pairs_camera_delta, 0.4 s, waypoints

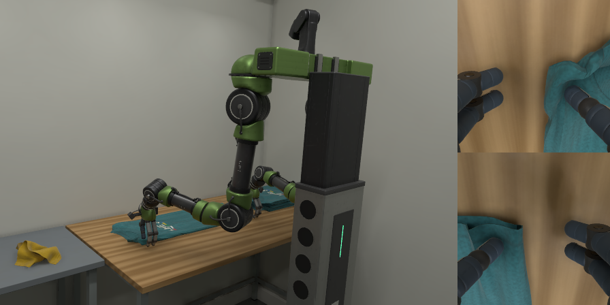R 111 315 1980, -6 99 16, 75 15 -64, 57, tips 0 -37 146, 12 36 146, -12 36 147. L -334 355 1562, -6 98 16, -57 -17 81, 57, tips 0 38 145, 12 -36 147, -12 -36 147. Base. Camera 1449, 5 -99 -16

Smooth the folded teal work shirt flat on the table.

R: position x=+11 y=-36 z=-16 grip=-1 thumb thumb_x=+0 thumb_y=+0 thumb_z=+0 index index_x=+0 index_y=+0 index_z=+0 middle middle_x=+0 middle_y=+0 middle_z=+0 | L: position x=+11 y=-35 z=-18 grip=-1 thumb thumb_x=+0 thumb_y=+0 thumb_z=+0 index index_x=+0 index_y=+0 index_z=+0 middle middle_x=+0 middle_y=+0 middle_z=+0
